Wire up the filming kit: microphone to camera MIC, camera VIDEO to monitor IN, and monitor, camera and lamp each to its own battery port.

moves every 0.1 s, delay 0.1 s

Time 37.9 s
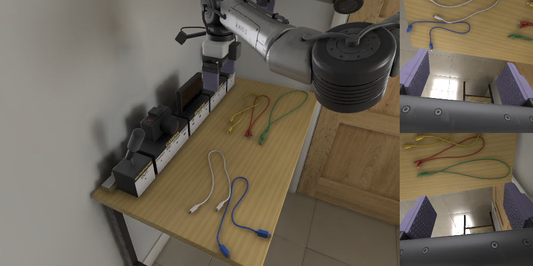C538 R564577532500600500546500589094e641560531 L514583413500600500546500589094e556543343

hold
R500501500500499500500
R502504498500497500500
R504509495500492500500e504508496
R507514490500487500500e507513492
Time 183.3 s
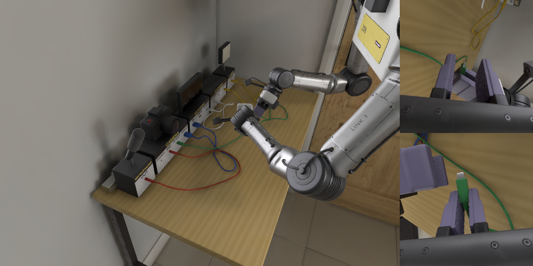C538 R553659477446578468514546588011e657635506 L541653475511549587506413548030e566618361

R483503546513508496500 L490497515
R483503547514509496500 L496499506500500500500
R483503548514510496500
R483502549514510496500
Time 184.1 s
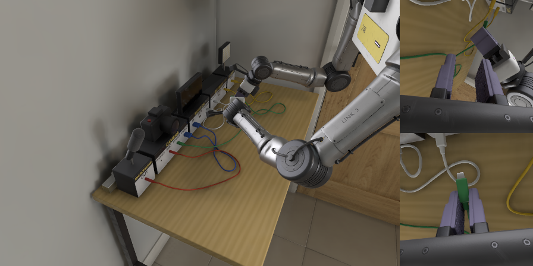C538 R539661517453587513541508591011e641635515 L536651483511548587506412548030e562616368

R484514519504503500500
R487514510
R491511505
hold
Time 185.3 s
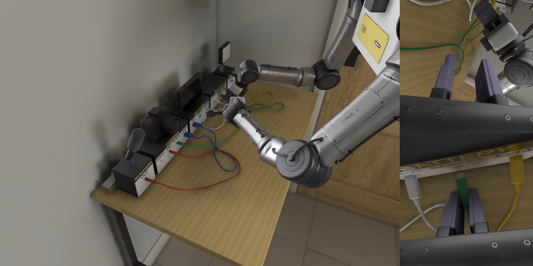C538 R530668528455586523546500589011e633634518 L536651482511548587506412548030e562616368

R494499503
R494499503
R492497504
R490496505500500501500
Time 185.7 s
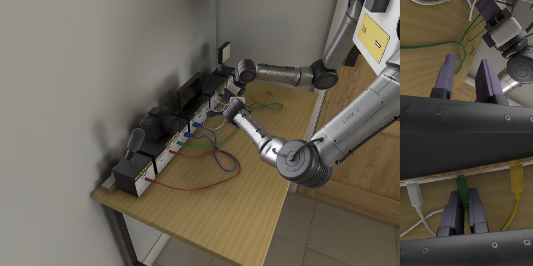C538 R529667529455586523546500589011e631633518 L536651482511548587506412548030e562616368

R488495506501500502500
R487494506502500503500
R486494507
hold
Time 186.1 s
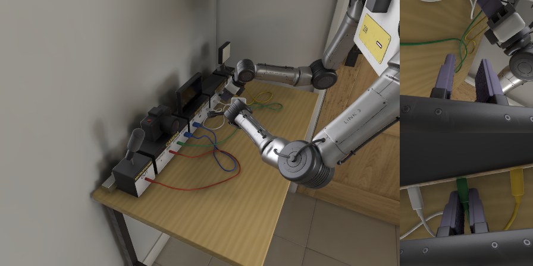C538 R528667529456587524546499589011e629633518 L537651482512548587506412548030e562616368

hold
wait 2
L493498503
L491497503
L491497504
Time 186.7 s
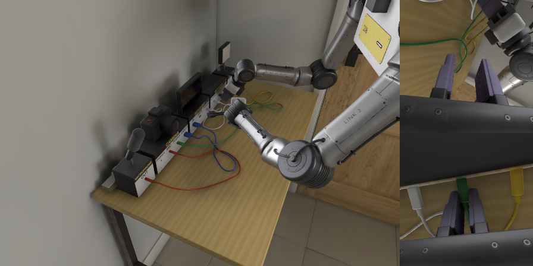C538 R528667529456587524546499589011e628633518 L537651482512548587506412548030e562616368

L492497503
hold
hold
hold
R491496504500499502500
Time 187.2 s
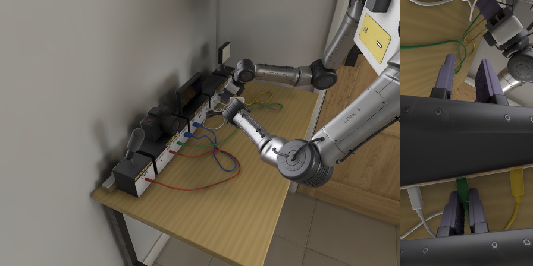C538 R528667529456587524546499589011e628633518 L536651482512548587506412548030e562616369

R496498502500499501500
R499499500
R501500499
hold
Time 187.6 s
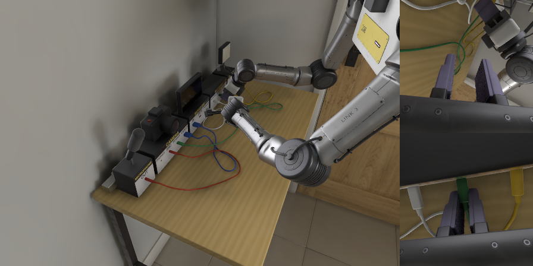C538 R528667529455586523546500589011e630633518 L535650483511548587506412548030e561616369

R501500498500500500500
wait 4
L502501499
L504502498
L505502497
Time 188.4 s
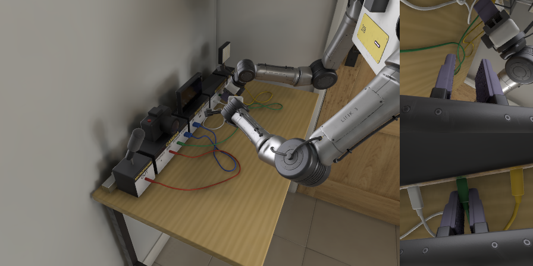C538 R528667529455586524546500589011e630633518 L535650483511548587506412548030e562616369

L504501498
hold
hold
hold
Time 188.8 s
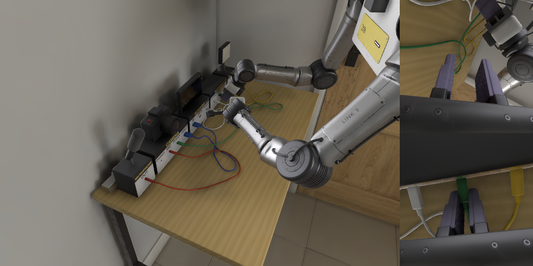C538 R528667529455586524546500589011e630633518 L536651482511548587506412548030e562617368

R502500499500500500519
hold
hold
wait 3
R500500500
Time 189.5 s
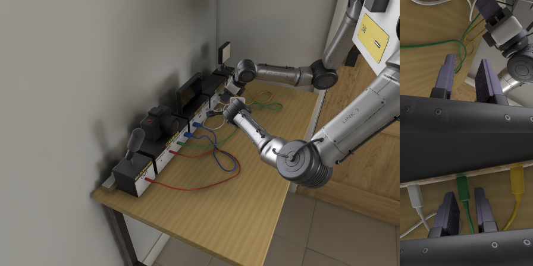C538 R528667529455586524546500589029e630634518 L536651482511548587506412548030e562617368

hold
R502494499
R505482497
R514474493
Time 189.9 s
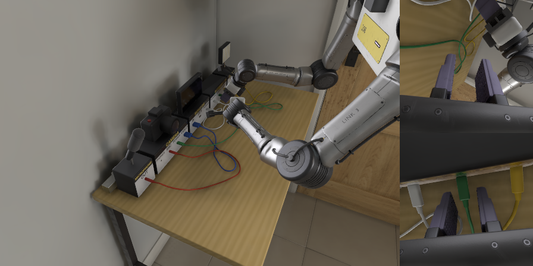C538 R529666528455586524546500589030e631634518 L536651482511548587506412548030e562617368

R526473488
R537479482
R543487479
R540492480
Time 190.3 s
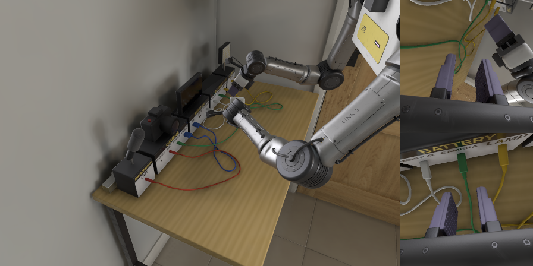C538 R538656524455586524546500589030e639634517 L536651482511548587506412548030e562617368

R531495484e529499497
R519497491e518498499
R508498497
hold
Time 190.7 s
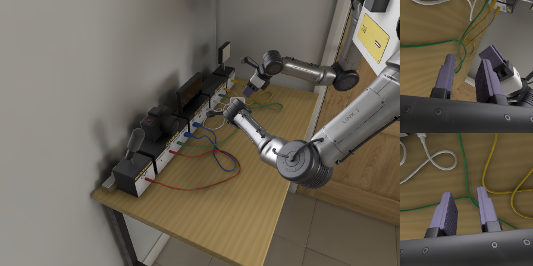C538 R552653517455586524546500589030e651634515 L536651482511548587506412548030e562616368

hold
hold
hold
R488501494 L494500488
R474502488 L487500475
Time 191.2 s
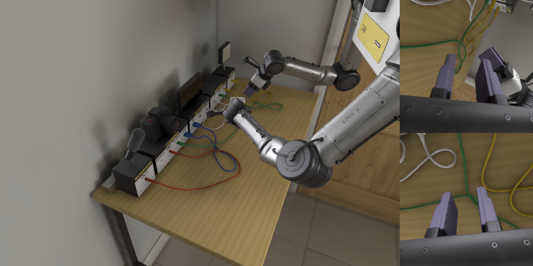C538 R552653517455586524546500589030e651634515 L536651482511548587506412548030e562616368

R460503480 L481500462
R453504478 L479500459
R449503477 L484500466
R449503477499500500500 L488500476
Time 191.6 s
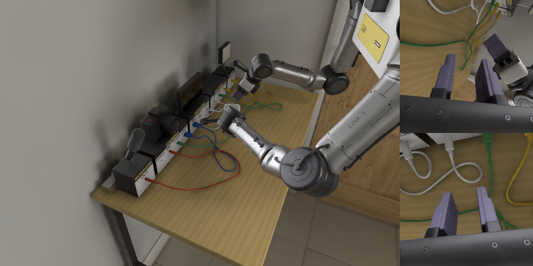C538 R537654510455586524546499589030e636636509 L529651469511548587506412548030e563615358

R452504478 L493500488
R458506480
R471511487
R484516494
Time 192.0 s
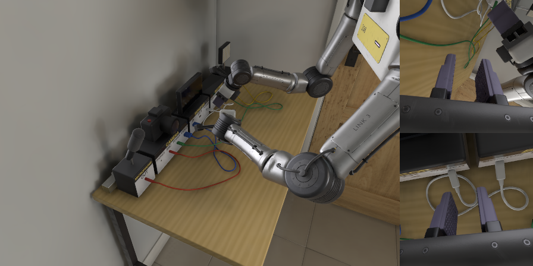C538 R517656501456587523546500589030e616633502 L526651462511548587506412548030e563614354

R495518498
R499517500500500499500 L501500500
R500516500
R499514501
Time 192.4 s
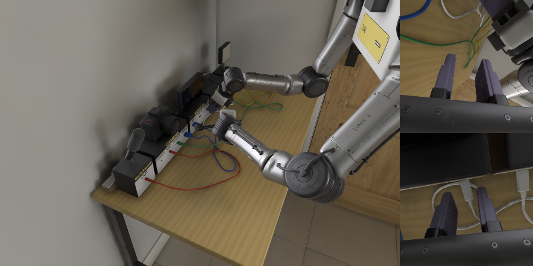C538 R512663499456587523546500589030e613633500 L526651462511548587506412548030e563614354

R500509500
hold
hold
hold
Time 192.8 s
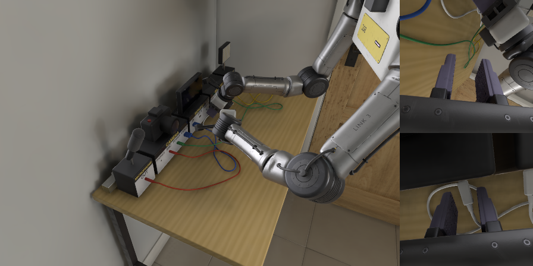C538 R512667499456587523546500589030e613633500 L526651462511548587506412548030e563614354

hold
hold
L500500501
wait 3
R500501500500500500470
hold
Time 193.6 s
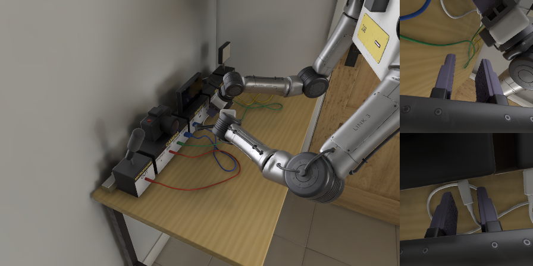C538 R512667499456587523546500589030e613633500 L526651463511548587506412548030e563614354

hold
hold
hold
hold
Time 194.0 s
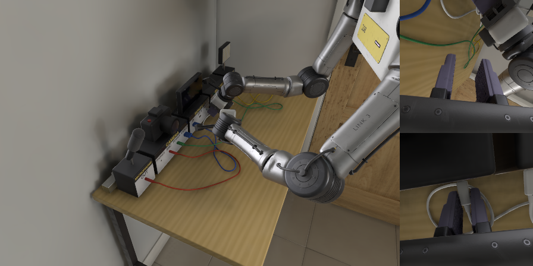C538 R512667499456587523546500589012e613633500 L526651463511548587506412548030e563614354

hold
hold
R499499501
R496498502500500501500
R494497503 L499500500
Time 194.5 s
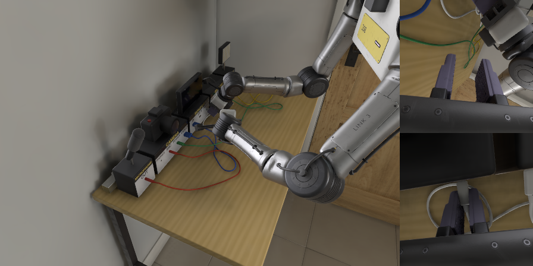C538 R512667499456587523546500589011e613633500 L526651462511548587506412548030e563614354

R491496504501500502500
R489495506
R487494506
R486493507501499503500
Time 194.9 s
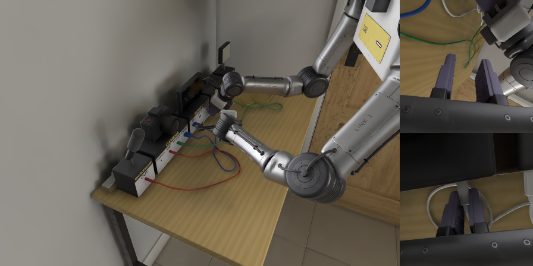C538 R512667499457587523546500589011e612632500 L527651462512548587506412548030e563614354

L496498502
hold
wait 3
L494498502
L492497503
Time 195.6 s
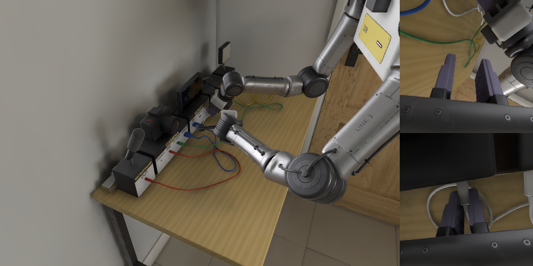C538 R512667499456587523546500589011e612632500 L527651462512548587506412548030e563614354

L491496504
L492497504
hold
L495498502
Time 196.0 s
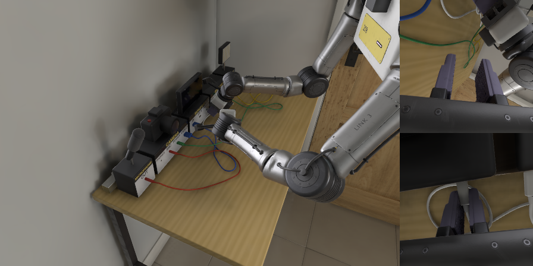C538 R512667499456587523546500589011e612632500 L526651463512548587506412548030e563613355

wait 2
R489495505501500502500
R494497503500500501500e500500504
R498498501
R501500499
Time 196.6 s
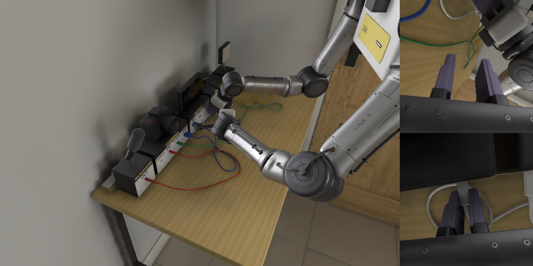C538 R512667499457587523546500589011e612632500 L525651463511548587506412548030e563614355

R502500499
hold
hold
R502500499500500500513
hold
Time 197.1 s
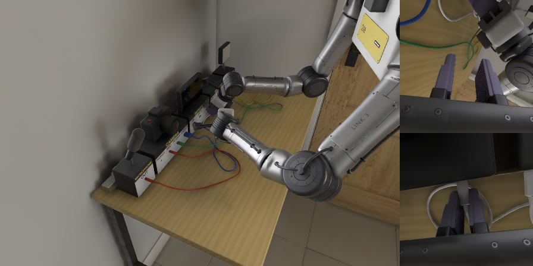C538 R512667499456587523546500589011e613633500 L524650463511548587506412548030e562614355

hold
hold
hold
hold
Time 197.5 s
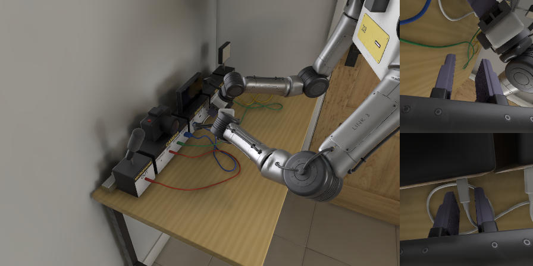C538 R512667499456587523546500589024e613633500 L525650463511548587506412548030e563614355

R500498500
R501489500
R503479500
R507473501
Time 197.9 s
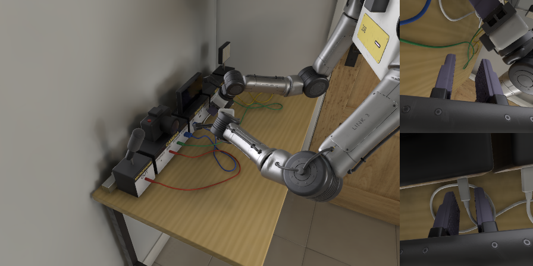C538 R513664499456587523546500589024e613633500 L525650463511548587506412548030e563614355

R516475504
R531484510
R544493515
R549498517
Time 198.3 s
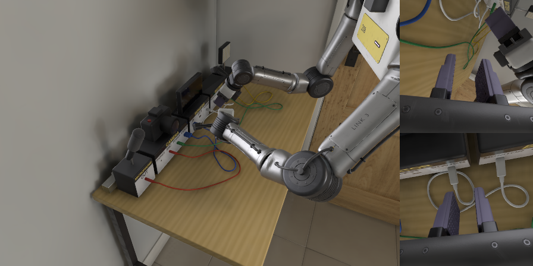C538 R522655502456587523546500589024e619634502 L524650463511548587506412548030e563614355

R544498516
R533498512
R522499508e521500510
R511500504
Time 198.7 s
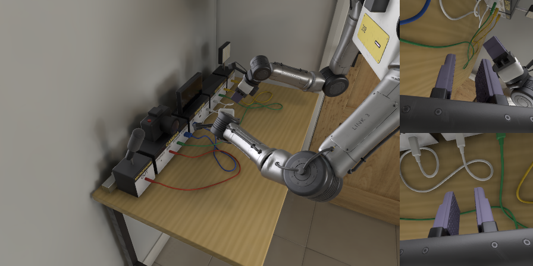C538 R539654507456587523546500589024e636636507 L525650463511548587506412548030e563614355

hold
hold
hold
hold
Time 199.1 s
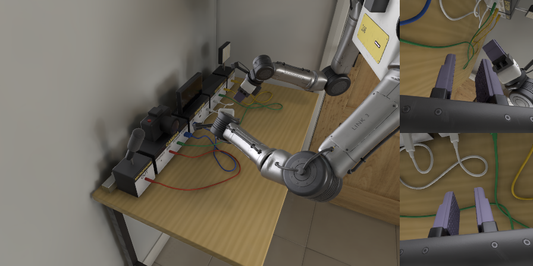C538 R541655508456587523546500589024e639636508 L524650463511548587506412548030e562614355

hold
hold
hold
hold
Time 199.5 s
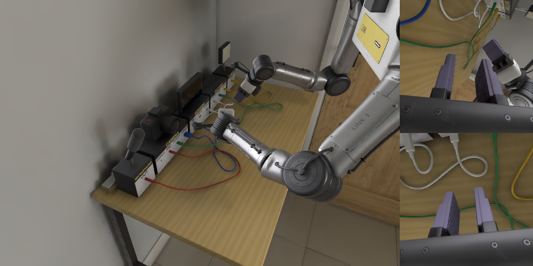C538 R541655508456587523546500589024e639636508 L524650463511548587506412548030e562614355

hold
hold
hold
hold
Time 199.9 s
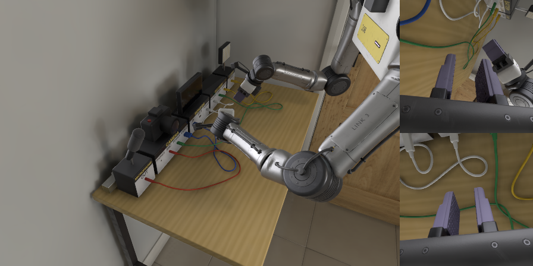C538 R541655508456587523546500589024e639636508 L524650463511548587506412548030e562614355

done
